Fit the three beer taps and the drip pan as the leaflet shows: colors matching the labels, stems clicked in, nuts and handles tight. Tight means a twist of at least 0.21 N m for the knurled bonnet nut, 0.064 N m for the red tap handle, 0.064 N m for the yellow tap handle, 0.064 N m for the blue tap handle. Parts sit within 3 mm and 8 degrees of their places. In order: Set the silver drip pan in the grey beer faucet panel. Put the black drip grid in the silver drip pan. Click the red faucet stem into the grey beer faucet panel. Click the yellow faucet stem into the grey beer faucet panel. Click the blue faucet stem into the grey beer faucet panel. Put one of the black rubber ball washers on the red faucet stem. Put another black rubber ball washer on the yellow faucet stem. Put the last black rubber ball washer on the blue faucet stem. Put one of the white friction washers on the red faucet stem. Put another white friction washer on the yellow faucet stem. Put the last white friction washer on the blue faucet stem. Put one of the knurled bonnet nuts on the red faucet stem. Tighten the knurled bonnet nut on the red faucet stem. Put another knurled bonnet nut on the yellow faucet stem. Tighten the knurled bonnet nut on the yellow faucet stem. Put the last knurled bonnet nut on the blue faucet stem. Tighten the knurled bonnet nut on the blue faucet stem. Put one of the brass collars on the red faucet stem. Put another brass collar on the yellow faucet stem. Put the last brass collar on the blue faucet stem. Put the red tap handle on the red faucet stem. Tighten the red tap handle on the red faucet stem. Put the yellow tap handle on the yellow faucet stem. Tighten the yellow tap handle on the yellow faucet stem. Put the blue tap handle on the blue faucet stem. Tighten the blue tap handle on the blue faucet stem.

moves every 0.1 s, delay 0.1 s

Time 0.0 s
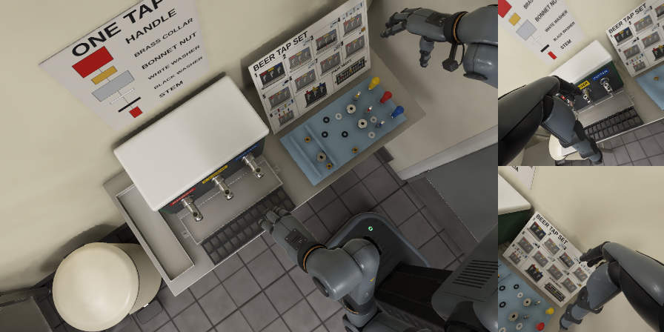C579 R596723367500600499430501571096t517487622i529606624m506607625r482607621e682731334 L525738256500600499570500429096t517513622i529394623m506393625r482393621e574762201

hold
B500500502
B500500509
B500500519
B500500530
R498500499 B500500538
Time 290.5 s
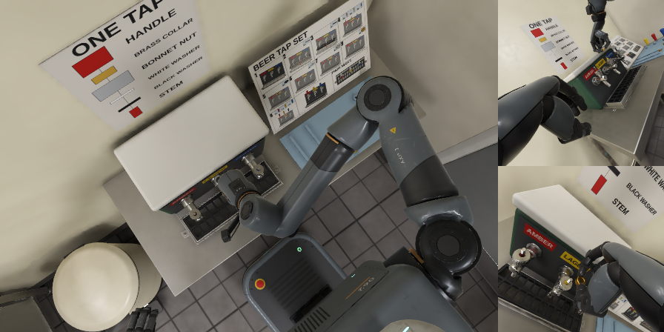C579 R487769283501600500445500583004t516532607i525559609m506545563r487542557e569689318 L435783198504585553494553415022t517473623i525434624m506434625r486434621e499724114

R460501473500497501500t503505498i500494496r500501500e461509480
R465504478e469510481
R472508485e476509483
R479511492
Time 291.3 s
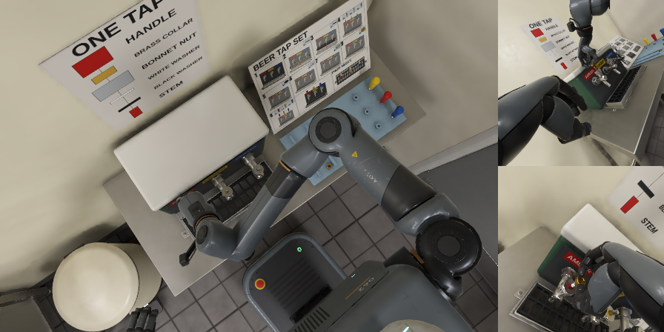C579 R464775271500600500442500582004t517531607i525558609m506545563r486543557e545697305 L435783198505585553494553415022t517473623i525434624m506434625r486434621e499724114

hold
hold
R501501500501500501500
R501502499502500503500
R501503499
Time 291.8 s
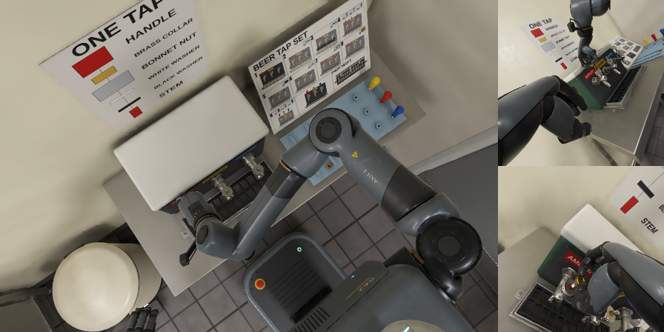C579 R464775271499600501442499582004t517531607i525558609m506545563r486543557e546697305 L435783198505585553494553415022t517473623i525434624m506434625r486434621e499724114

R501504499
R500505500
R500504500
R500502500
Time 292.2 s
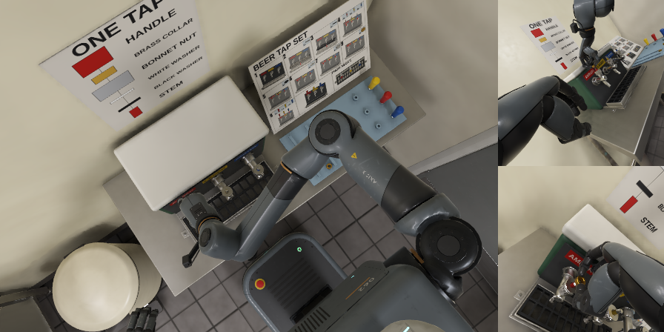C579 R464777271497600502442497582004t517531607i525558609m506545563r486543557e546698304 L436783198505585553494553415022t517473623i525434624m506434625r486434621e499724114

R500501500
hold
hold
R501505500
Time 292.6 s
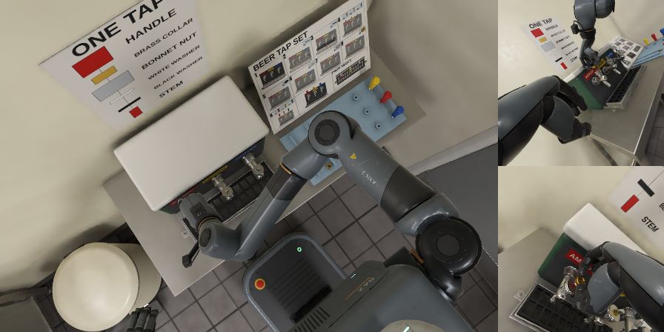C579 R464777270497600502442497582004t517531607i525558609m506545563r486543557e546699304 L435783198505585553494553415022t517473623i525434624m506434625r486434621e499724114

R501509500
R500510500
R500508500t501505499i500496498
R500505501t500502500i500498500
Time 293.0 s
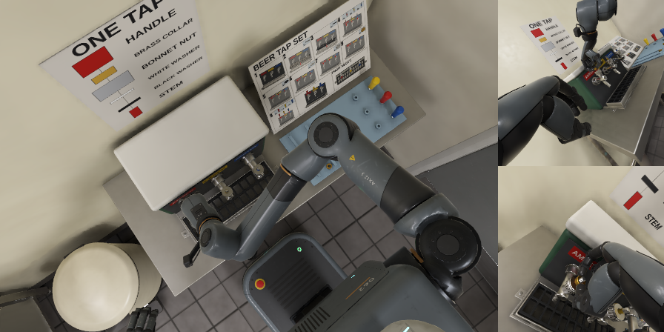C579 R464781270497600502442497582004t517531607i525558609m506545563r486543557e546700304 L436783198505585553494553415022t517473623i525434624m506434625r486434621e499724114

Rt500499500i500501500e498497500
Ri500501500
Rt500498500i500502500
Rt500497500i500502500
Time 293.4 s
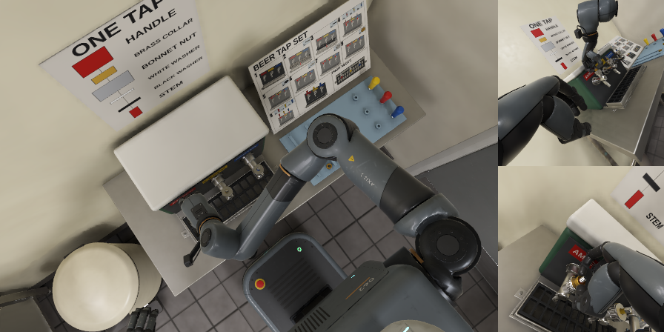C579 R464782271497600502442497582006t517530607i525560609m506545563r486543557e545700303 L436783198505585553494553415022t517473623i525434624m506434625r486434621e499724114

Ri500502499
hold
R500498499i500502500m500500502r500499501
R500491499t500501500m500499505r500499505
